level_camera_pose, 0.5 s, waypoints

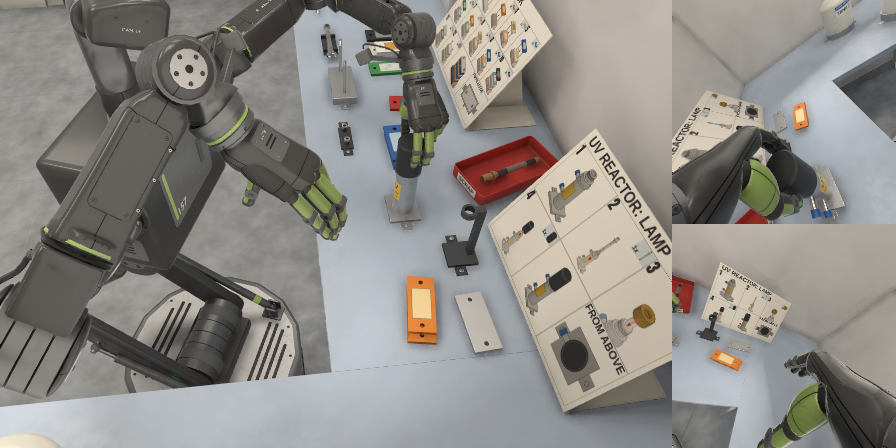R -55 521 441, 0 100 0, 97 0 -25, 96, tips 15 -12 123, 21 106 124, 4 106 125, -13 107 122, -28 104 102. L 151 750 789, -4 100 -2, -28 1 96, 57, tips 15 -11 124, 24 -83 126, 6 -82 125, -10 -43 56, -22 -42 51. Base. Camera 937, 0 78 62, 100 0 0
R486630360500600500597500475096t500500500i500500500m500500500r500500500l500500500 L538688447496600498472501596057t500500500i500500500m500500500r500500500l500500500 B500500500

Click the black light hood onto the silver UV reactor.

L536673448496600498472501596081t500513500i500488500m500487500r500502508l500502507
